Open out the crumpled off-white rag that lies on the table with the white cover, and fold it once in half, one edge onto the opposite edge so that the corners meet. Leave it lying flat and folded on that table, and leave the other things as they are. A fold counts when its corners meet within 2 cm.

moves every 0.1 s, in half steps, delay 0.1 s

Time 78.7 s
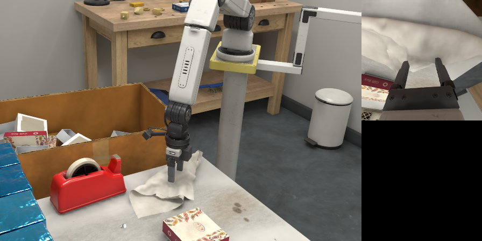C526 R505681522500600500536500593056

R500532500
R500530500
R501524502
R500518500
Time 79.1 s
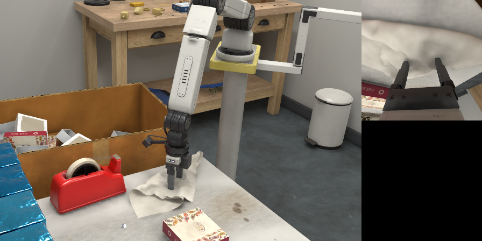C526 R505688522500600500536500593056

R499512498
R500508500
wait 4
R516504488500490500500
R532504476500482500500
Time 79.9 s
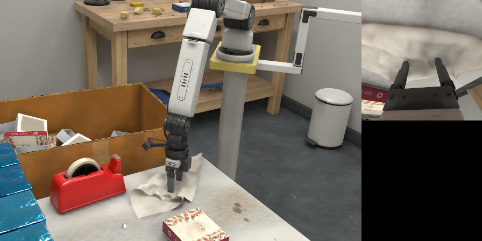C526 R505690522500600500536500593056

R540504469500478500500
R536504471500480500500
R525504483500488500500
hold
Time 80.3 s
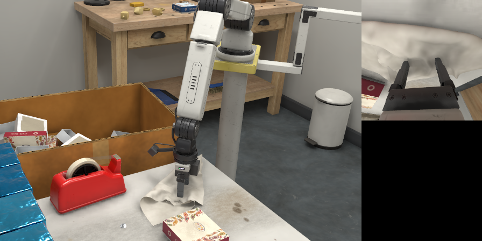C526 R512690516500600500523500597056

hold
hold
hold
R503486501
R503466498500498500497
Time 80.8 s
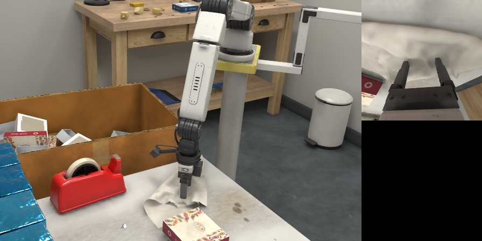C526 R513689516500600500521500598056

R509448492500492500500
R514442489502484499495
R515454486499466498500
R515472486499450498493
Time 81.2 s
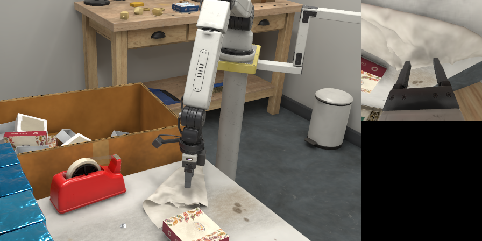C526 R515679514500600500512500599048

R518486484500442500500
R521490480498438501494
R521494480497438499500
R521498480499442498496
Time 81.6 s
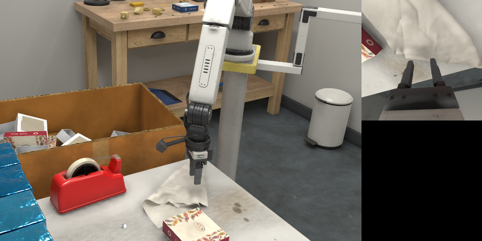C526 R519676510500600499469501595035

R526506477500452500500
R530512472500464500500
R530522472500480500500
R528528476
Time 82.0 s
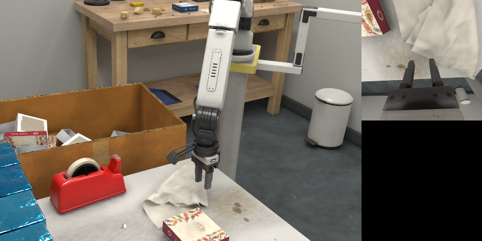C526 R525677505501600499441501581031

R518520487
hold
hold
hold
R498504497500510500500
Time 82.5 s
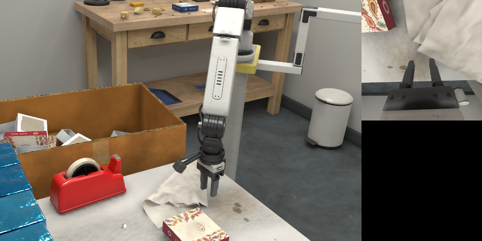C526 R528680503501600499440501580031

R497508495500522500500
R498510497500528500500
R498512497500528500500
R498512497500528500500
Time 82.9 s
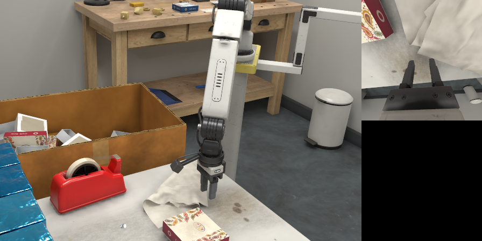C526 R527682502501600499453501588031

R498510497500528500500
R498510497498526501500
R498512497500526500500
R498512497500528500500
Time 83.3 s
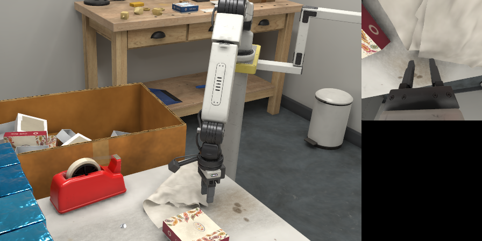C526 R527684501500600498472502596031

R498510497500528500500
R499510498500526500500
R500512500500526500500
R500514500500516500500
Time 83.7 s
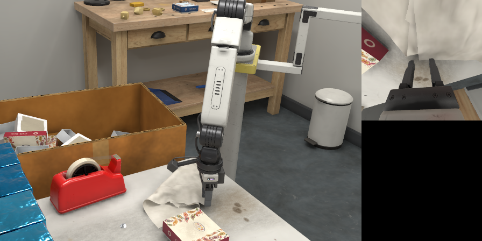C526 R527687500500600499492501600031

R500516500
R500514500
R500510500500500500492
R500508504
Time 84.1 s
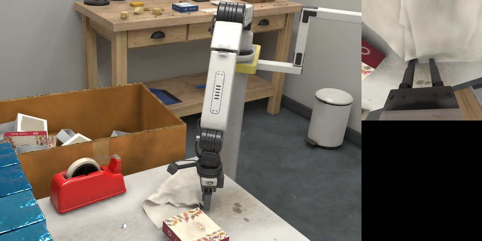C526 R527690501500600499496501600030

R500506504498500501490
R500508507
R500508507500500500492
R500508512
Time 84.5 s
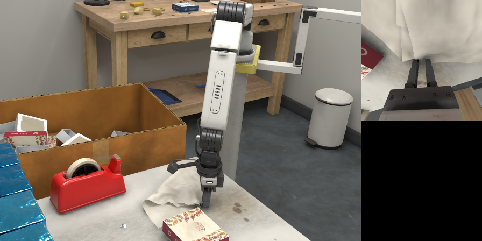C526 R527690502500600499496501600009

R501508509
R500508512498500501495
R501508513500500500500
hold
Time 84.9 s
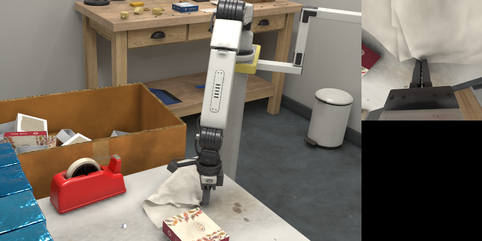C526 R526690503500600497497503600002

hold
hold
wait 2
R493486516503492501500
R486462523504484500500
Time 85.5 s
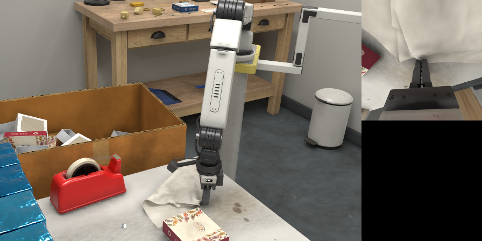C526 R526690504500600498496502600002

R472434519502478499500
R460424527503472501500
R444424534503464505500
R431434537502456508500
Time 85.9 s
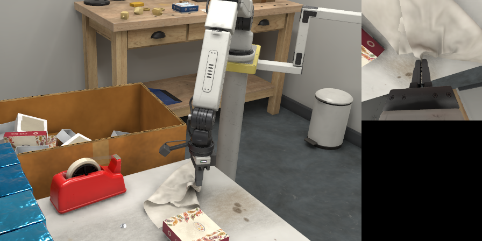C526 R519676509500600500478500598002

R423444540504452507500
R420452542504454507500
R415466545505456509500
R410482548505454511500
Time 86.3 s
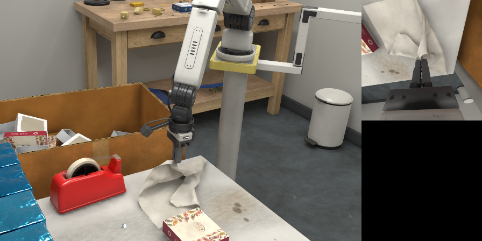C526 R503664518494600501447496585002

R408496549506454513500
R409508551508456514500
R413522549508460514500
R416536547508462514500
